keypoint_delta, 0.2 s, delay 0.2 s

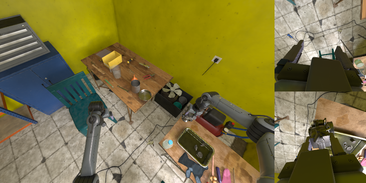R 455 837 329, 0 100 0, 93 0 -37, 53. L -241 751 260, 0 100 0, 97 0 25, 94. Base. Camera 1725, 0 83 56, 100 0 0

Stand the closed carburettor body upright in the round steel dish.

R500499500514500495488499505 L500500500 B602577513
